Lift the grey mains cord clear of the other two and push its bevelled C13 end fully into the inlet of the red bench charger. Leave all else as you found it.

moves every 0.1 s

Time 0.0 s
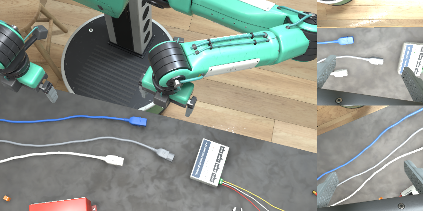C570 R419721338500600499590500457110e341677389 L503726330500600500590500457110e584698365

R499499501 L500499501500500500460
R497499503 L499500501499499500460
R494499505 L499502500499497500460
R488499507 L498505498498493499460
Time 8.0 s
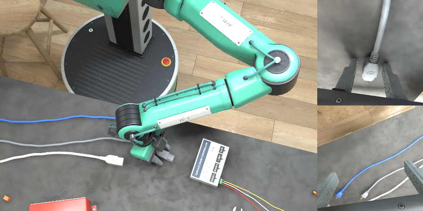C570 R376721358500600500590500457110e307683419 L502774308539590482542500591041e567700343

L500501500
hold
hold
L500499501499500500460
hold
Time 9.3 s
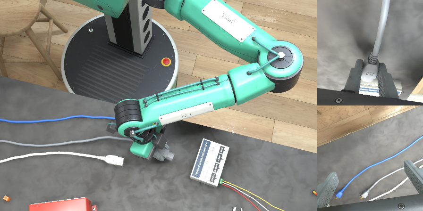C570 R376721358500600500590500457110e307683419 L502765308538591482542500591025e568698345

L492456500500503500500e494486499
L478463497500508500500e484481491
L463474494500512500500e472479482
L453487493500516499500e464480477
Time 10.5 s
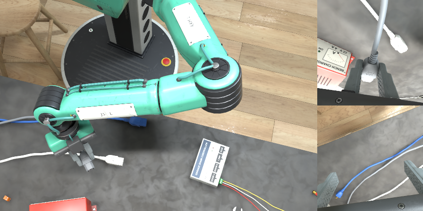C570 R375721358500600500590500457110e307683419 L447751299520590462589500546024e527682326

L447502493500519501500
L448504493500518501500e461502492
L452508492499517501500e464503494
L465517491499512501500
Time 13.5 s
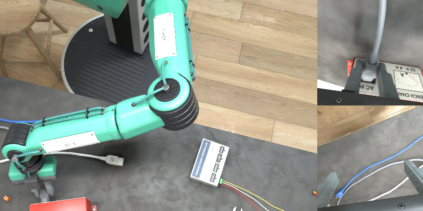C570 R375721358500600500590500457110e307683419 L421765279506591458599499512024e506691319

L500499497
L501499493
L501499489
L501499487
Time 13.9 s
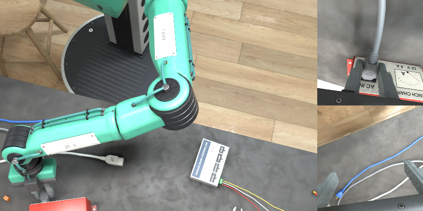C570 R375721359500600500590500457110e307683419 L421765277506591459599499512024e506692319

L501499488
L501499487
L501499486
L501499486
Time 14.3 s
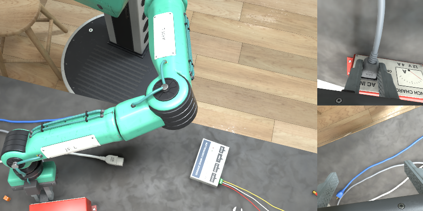C570 R375721359500600499590500457110e307683419 L421765276506592460599498512024e505693319

hold
hold
L501499493
L500499497
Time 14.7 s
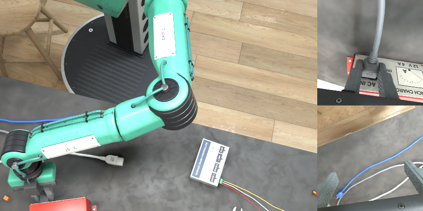C570 R375721359500600500590500457110e307683419 L421765276506591460599498512024e505693319

L500499500
L500499503
L500499504499501500500
L499498504
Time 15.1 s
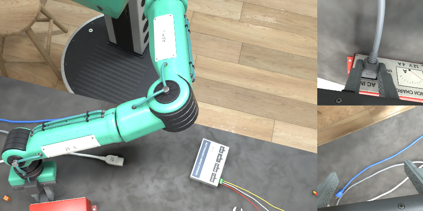C570 R375721358500600500590500457110e307683419 L421765276506590458599499512024e506692319

hold
hold
L499498503501500500528
L500498502
hold
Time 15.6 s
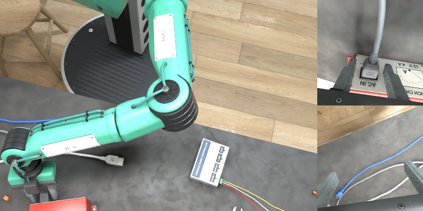C570 R375721358500600500590500457110e307683419 L421765276506591458599499512053e505692319

L501499500
L500497501
L500492504
L499484508e499491502
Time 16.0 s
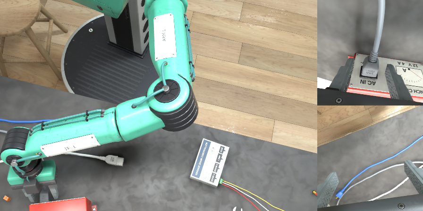C570 R375721358500600500590500457110e307683419 L421764277506591459599499512052e506692319

L499476511e500486503
L499469513e501484504
L499464515
L499464515
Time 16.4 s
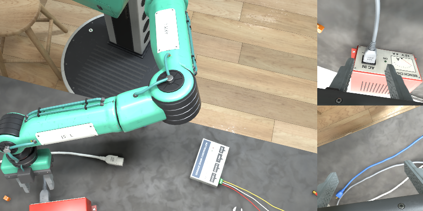C570 R375721358500600500590500457110e307683419 L421751282506591458599499512052e507684321

L500467513
L500476509
L500484505
L500493503
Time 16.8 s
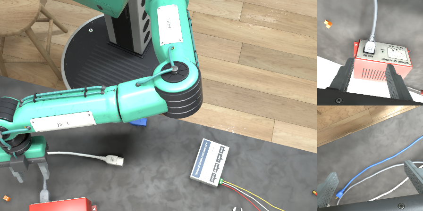C570 R375721358500600500590500457110e307683419 L420740286506591458599499512052e508680323

hold
hold
hold
hold
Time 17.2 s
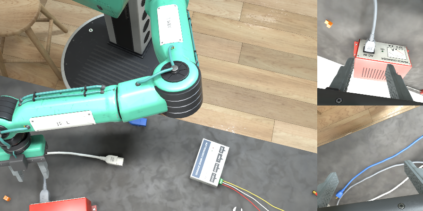C570 R375721358500600500590500457110e307683419 L420740286506591458599499512052e508680323

hold
L501499501
hold
hold
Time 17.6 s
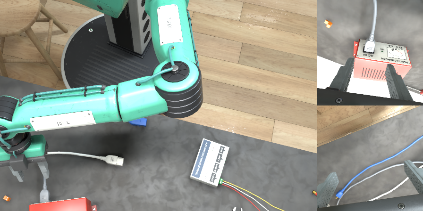C570 R375721358500600500590500457110e307683419 L420740286506591458599499512052e508680323

hold
hold
hold
hold
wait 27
done
